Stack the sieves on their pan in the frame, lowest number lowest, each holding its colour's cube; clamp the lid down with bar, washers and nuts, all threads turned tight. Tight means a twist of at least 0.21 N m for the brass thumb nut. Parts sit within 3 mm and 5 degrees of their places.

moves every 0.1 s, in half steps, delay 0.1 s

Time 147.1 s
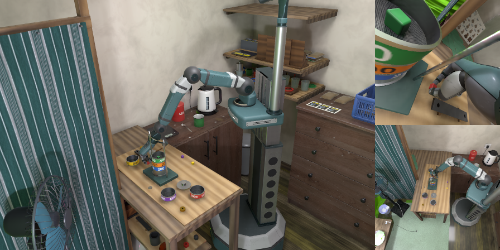C528 R427770645501599514410507456003t515533624i517558625m506545563e501643668

hold
hold
Rt503516495
R500500500
R499508498
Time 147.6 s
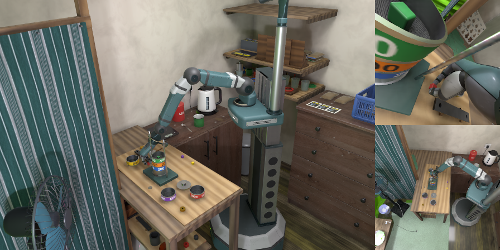C528 R427771645501599514410507456003t516533624i517558625m506545563e500645668

R497514499
R497514499
R500512500
hold
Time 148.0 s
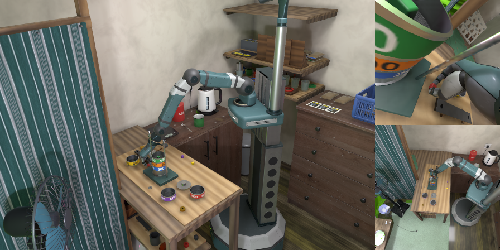C528 R427773645501599514410507456003t516533624i517558625m506545563e500647668

hold
hold
Rt501508498i501493498
Rt500501500i500499500
Rt500498500i500502500
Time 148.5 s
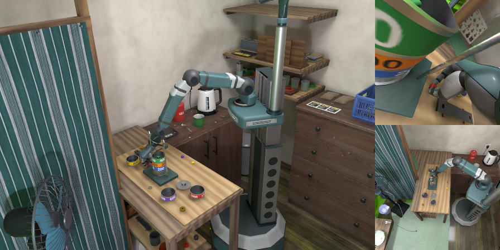C528 R427774645501599514410507456003t516533624i517558625m506545563e499647668

Rt500496500i500504500
Rt500490499i500511499m500500502
Rt499477499i499524499m500500504
Rt499469500i499532500m500500506
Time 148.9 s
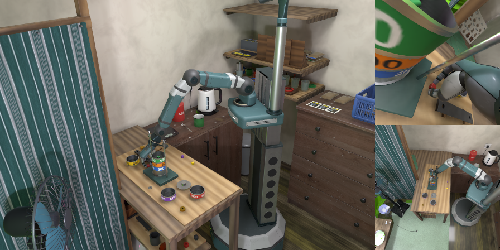C528 R427774645501599514410507456010t516529624i517563626m506545563e499647668

Rt499467500i499532500m500500506
Rt500478499i500521499m500500506
Rt500487498i500512497m500499505
hold
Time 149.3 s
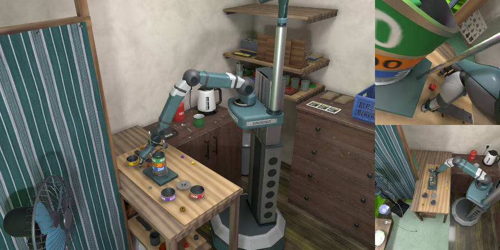C528 R427774645501599514410507456064t515493624i516601625m506545570e499647668

Rm500499502
hold
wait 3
R500488500
R500466500
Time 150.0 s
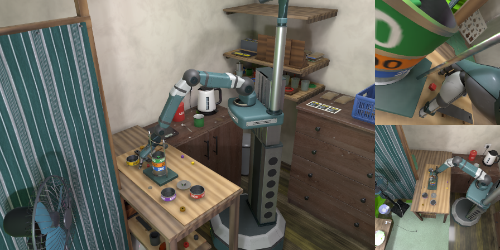C528 R427774645501599514410507456069t515488623i516601625m506543574e499647668

R497438502
R489414505500502500500
R481402504
R472400498497504499500
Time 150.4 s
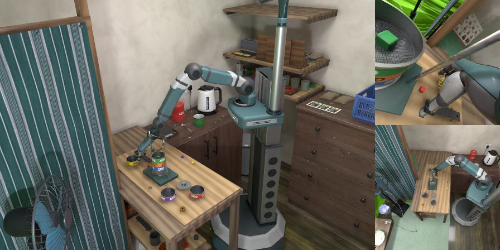C528 R425759645500599514410506457069t515488623i516601625m506543574e502639669

R468406481
R466416458496502501500
R472434434494498499500
R483450415496494501500
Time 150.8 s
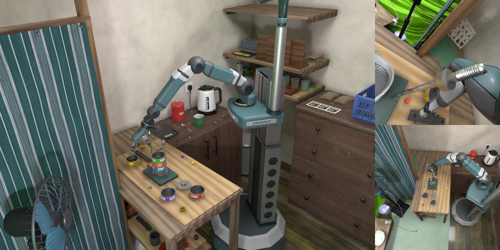C528 R419743641501599511409505458069t515488623i516601625m506543574e507630669

R498472405496492501500
R513486399496490501500
R529498398496490501500
R540506400496488501500
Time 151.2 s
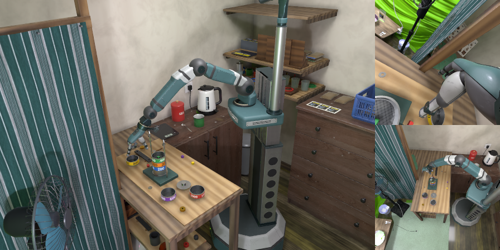C528 R418735623500600508412504453069t515488623i516601625m506543574e509631662

R549512406496488501500
R554516409496488501500
R559520413494488499500
R564524417494490499500
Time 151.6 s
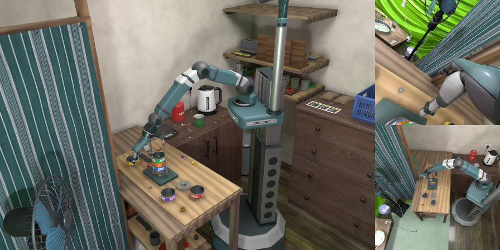C528 R427738603499600505416502446069t515488623i516601625m506543574e512632653

R571528422494490499500
R575534429497488499500
R577538435497488499500
R580544443496490498500
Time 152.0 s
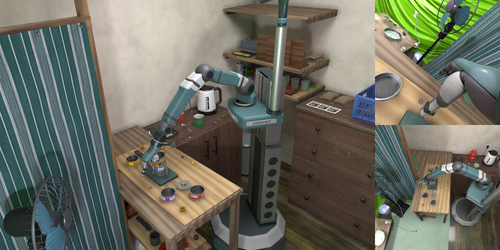C528 R443744585499600502421501438069t515488623i516601625m506543574e516634646

R577544450496490498500
R574546456497488499500
R559544466498490501500
R543540478500492500500
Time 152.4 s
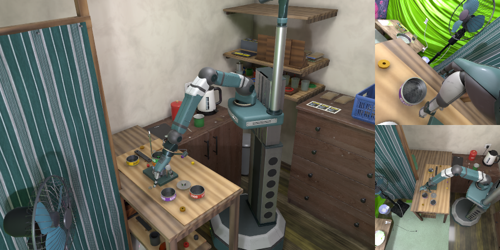C528 R458754575500600500427500432069t515488623i516601625m506543574e520636638

R524526489
hold
hold
hold
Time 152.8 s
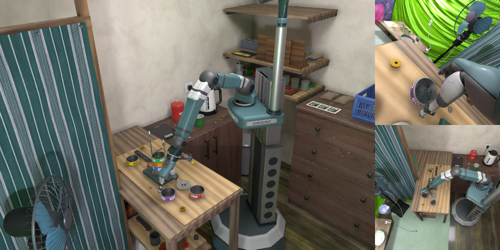C528 R462758573500600500428500430069t515488623i516601625m506543574e521639635

R500500500
hold
R500500500
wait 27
R500516500
R500536500
R500550500
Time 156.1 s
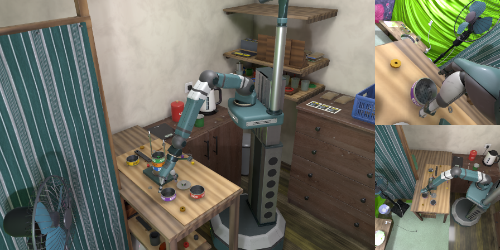C528 R462759573500600500428500430069t515488623i516602625m506543574e521640635

R500552500
R500542500
R500526500
hold
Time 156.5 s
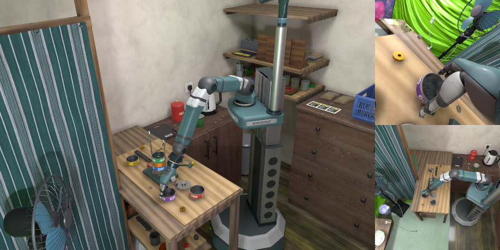C528 R462770572500600500428500430069t515488623i516602625m506543574e519648633

hold
R498500501
hold
hold
hold
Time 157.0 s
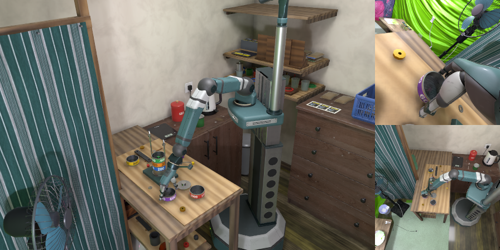C528 R462771573500600500428500430069t515488623i516602625m506543574e519649633

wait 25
Rt500517502i500487501
hold
Rt500516501i500488500
Ri500499500
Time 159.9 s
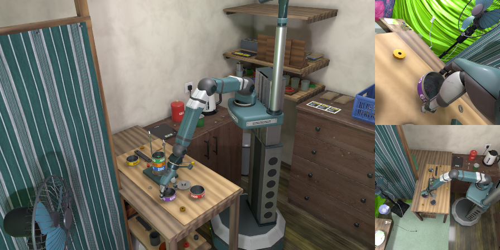C528 R462771573500600500428500430053t515500625i516593626m506543574e519649633

Rt500508501i500491501m500500499
Rt501518501i501478501m500500497
Rt501527499i501468499
Rt501528498m500500497
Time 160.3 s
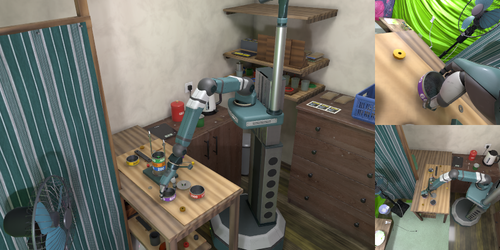C528 R462771573500600500428500430050t515503625i516592626m506543573e519649633

Rt501530498i502471498m500500497
R500496500m500500497
R500482500m500500497
R498462501m500500497
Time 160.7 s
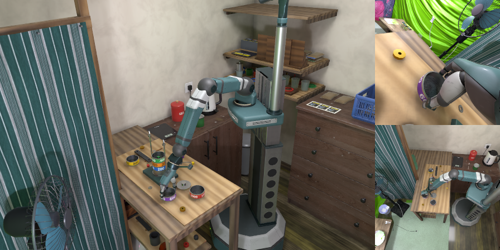C528 R462771573500600500428500430049t516503625i516591626m506543569e519649633

R488442508500502500500
R474424518500506500500m500500497
R458414527499510498500
R449416535499514498500
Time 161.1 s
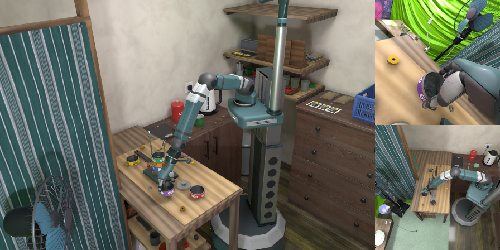C528 R459760574500600500427500432049t515503625i516591626m506543566e520640636

R443422541498516497500m500501498
R442428550496518498500
R444436560496518498500
R450444573499520498500
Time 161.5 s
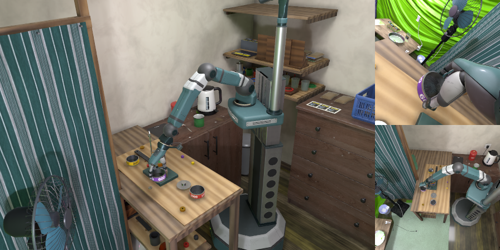C528 R449743582501600498420500440049t515503625i516591626m506544563e519631644

R460454583498520497500
R471462592497520499500
R487470598497520499500
R506478600496520498500
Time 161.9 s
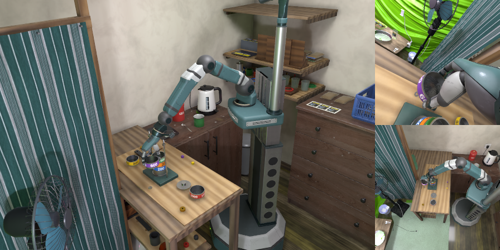C528 R440733599502600496412500453050t515503625i516591626m506544563e519623653

R523488593498518497500
R533496584499514498500
R531506563500508500500
R522514539500504500500
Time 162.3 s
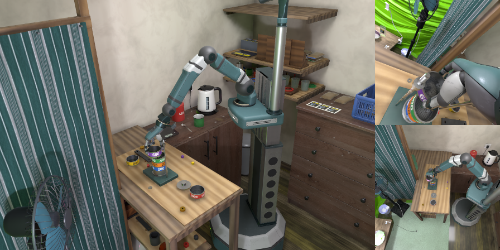C528 R445730618503600493407500464050t515503625i516591626m506544563e522614662

R511514519
R503508508502500499500
hold
hold
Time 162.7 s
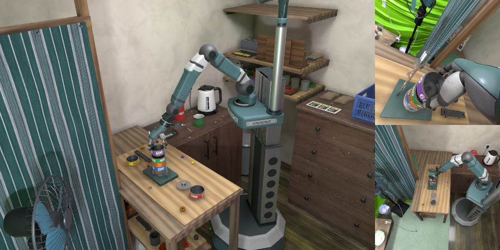C528 R448733623502600493406500466050t515503625i516591626m506544563e523612664

hold
R499506498
R500512500
R498514501
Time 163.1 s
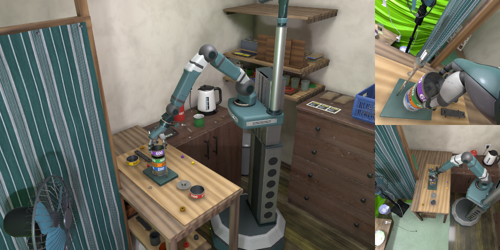C528 R448734623503600493406500466050t515503625i516591626m506544563e523613664

R498512501
R499508503500502500500
R499504506
R499504503504496502500
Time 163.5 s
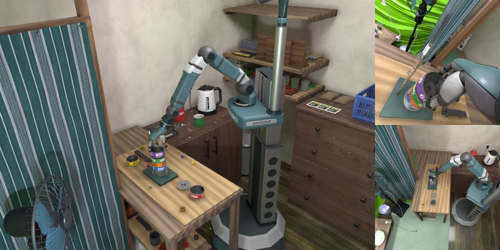C528 R447736623503600493406500466050t515503625i516591626m506544563e521614663

R499506498507488503500
R501508494509486503500
R503508493508486504500
R502506496505490504500
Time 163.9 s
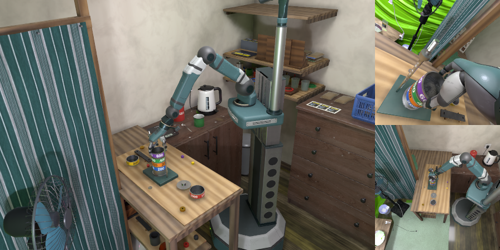C528 R447737623501600498409500459050t515503625i516591626m506544563e521615663

hold
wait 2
Rt500515500i500485500
Rt501500500i500499500
Rt500498500i500502500
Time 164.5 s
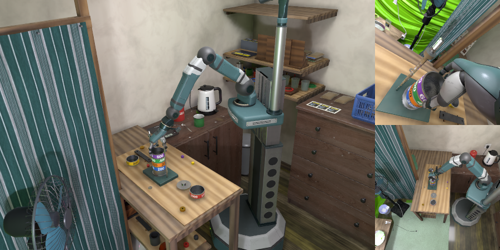C528 R447738623500600500410500457050t515502625i516591626m506544563e520616662

Rt500496500i500504500
Rt499492500i500508500m500499503
Rt500492499i500508499m500500506
Rm500498507
Rm500500506
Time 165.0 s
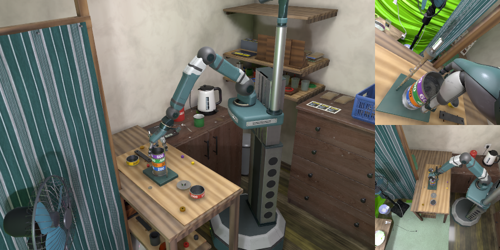C528 R447738623500600500410500457063t515494625i516600626m506544566e520616662

R501488502m500500505
R501466502t500499500m500501504
R509450516500502500500
R523448545500506500500
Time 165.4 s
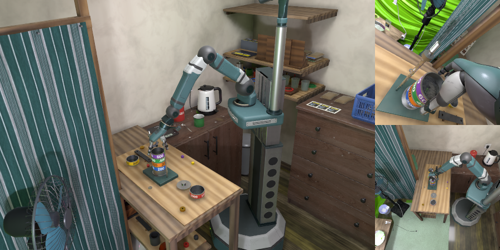C528 R447735623500600500410500457066t515492624i516601625m506543573e522614663

R537468572502508499500
R546498585503508501500
R551524584503508501500
R553542580503508501500
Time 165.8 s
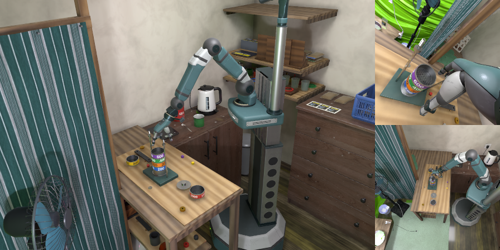C528 R455728635499600500408500461066t515491624i516601625m506544574e529605670

R554556575503506501500
R553564570503506501500
R552570566504506499500
R552574561504506499500
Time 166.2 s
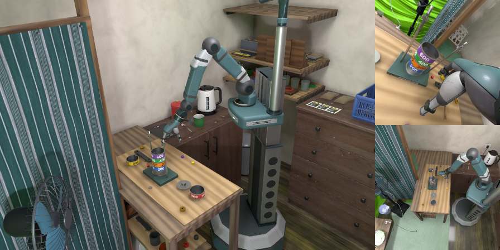C528 R466739651499600502406499466066t515491624i516601625m506544574e527606674

R548574556503506501500
R544572550503506501500
R534562539503506501500
R523550526
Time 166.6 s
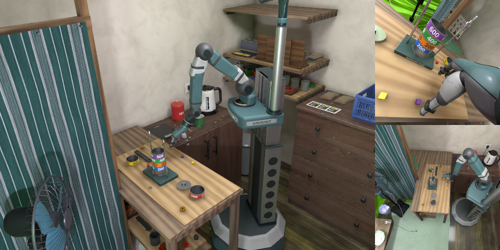C528 R475752661498600504405500470066t515491624i516601625m506544574e517614675

R509532513500502500500
R503514505
hold
hold
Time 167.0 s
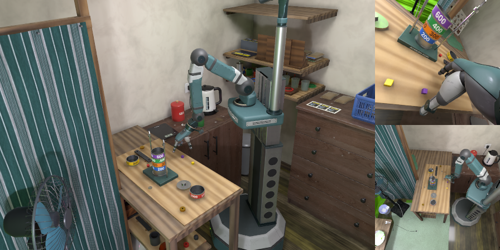C528 R480762665499600505404500472066t515491624i516601625m506544574e511621675

hold
R498504501t500507500i500494500
R498506501t500513500i500486500
R500510500t500513500
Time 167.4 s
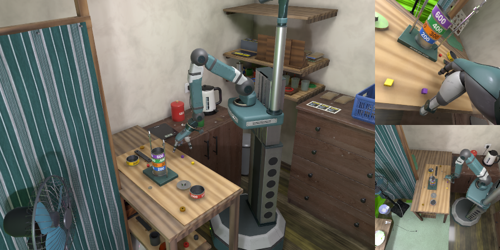C528 R480762665499600505404500472064t515493624i516600625m506544574e511621675

R501512502t500512500i500488500
R501514502t500513500i500487500
R498516501t500514500i500487500
R498520501t500512500i500488500
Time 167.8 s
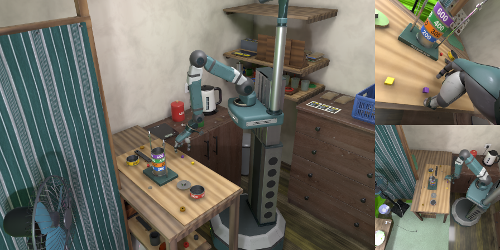C528 R480764666499600505404500472043t515507624i516585625m506544574e509623675

R501526502t500509500i500495500
R501532502t500501500i500496500
R499534503500502500500t500502500
R499528503i500497500
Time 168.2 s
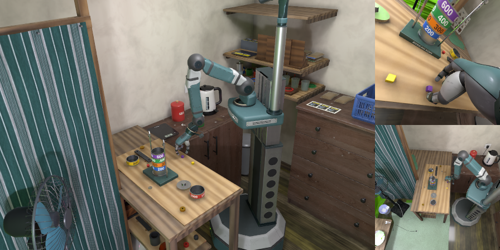C528 R480769666499600505404500472023t515521624i516573625m506544574e506629675

R498520501t501511498i501489498m500500498
R500510500t500504499i500496499m500499500
Rt500499500i499503500m500500501
Rt499496501
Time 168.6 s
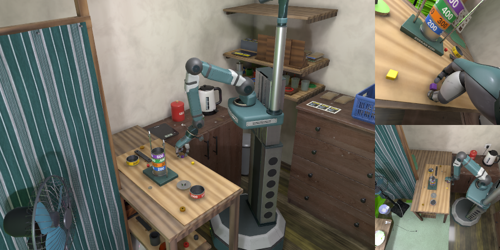C528 R479774666499600505404500473012t516527623i516565624m506544573e504633674

hold
Rt500504500i500497500
Rt500506500
hold
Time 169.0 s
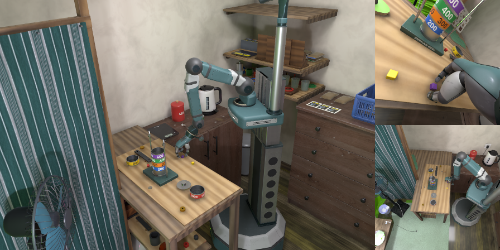C528 R479774666499600505404500473017t515525624i515569625m506544574e504633674

Rt500504500i500497500
Rt500504500i500497500
Ri500497500
Rt500503500i500497500
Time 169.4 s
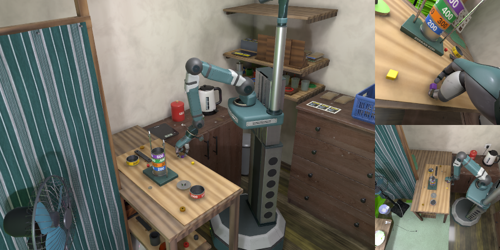C528 R479774666499600505404500473009t515530624i516565625m506544574e504633674

Rt500504500i500497500
Ri500497500
Rt500504500i500497500
Rt500501500i500499500
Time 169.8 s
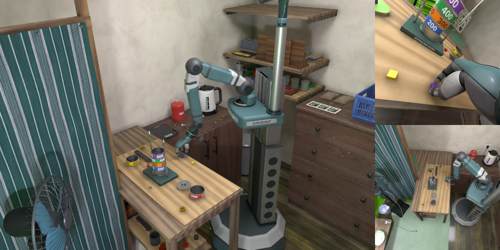C528 R479774666499600505404500473005t516533624i516563625m506544574e504633674

Rt500507498i501493498m500500498
Rt501512496i502488496m500500497
Rt501514495i502486495m500500497
Rt501514495i502486495m500500497
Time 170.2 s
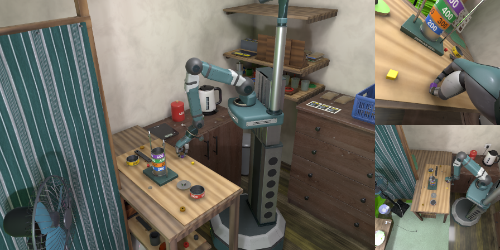C528 R479774666499600505404500473002t516535624i516561625m506544572e504633674

R500498500m500500497
R500492500m500500497
R500474500m500500497
R498456497500498500500
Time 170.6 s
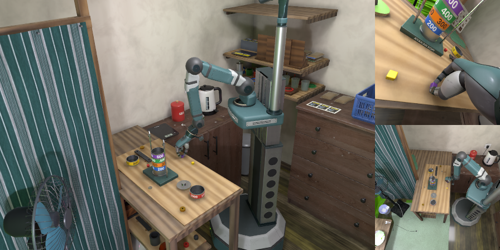C528 R479773666499600505404500473001t516536624i516561625m507544569e504633674

R489436484500496500500m500500497
R477422470500494500500
R469420458499492498500m500500497
R463424450499492496500
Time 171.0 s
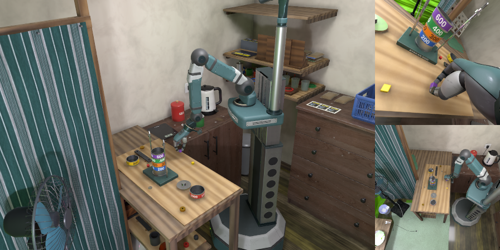C528 R476759662498600505405500470001t516536624i516561625m507544566e512621674

R461428447499492496500m500500497
R459428443499492496500
R458432442501492497500
R456434440501492497500
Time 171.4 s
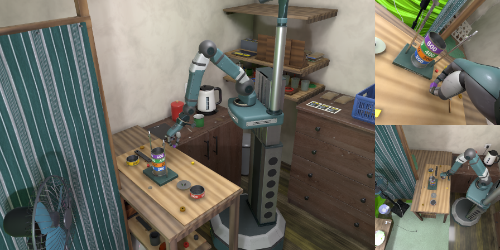C528 R468744651501600505407503464001t516536624i516561625m507544563e523609673

R454438437499492496500
R453442435499492496500
R451452429501492497500
R450462427499492498500
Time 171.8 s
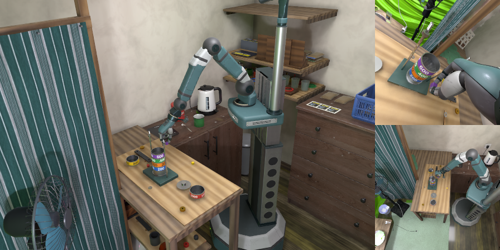C528 R459733640504600505409505459001t516536624i516561625m507544563e528606671

R452478431499492498500
R458492439499494498500
R469506455499496498500
R485514474
